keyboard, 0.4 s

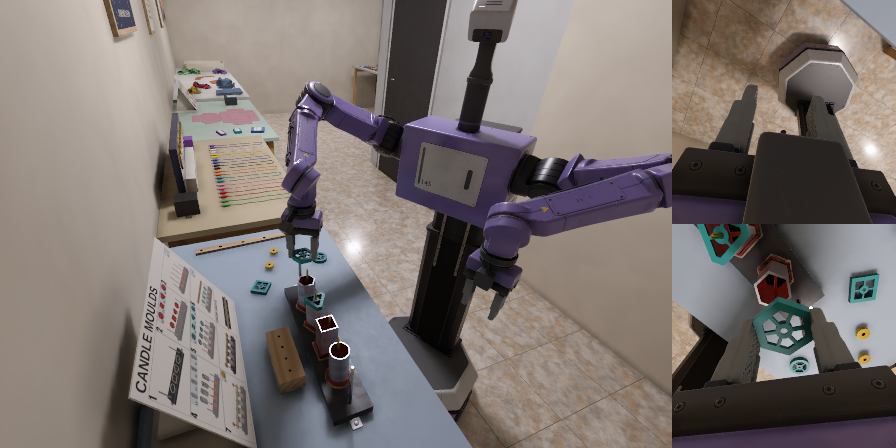R -72 524 706, 0 100 0, -99 0 15, 50. L 337 531 536, 0 100 0, -68 0 73, 51. Base. Camera 718, 1 52 85, 100 -3 0

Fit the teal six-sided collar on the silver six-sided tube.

R> d4 f26 s3 x6
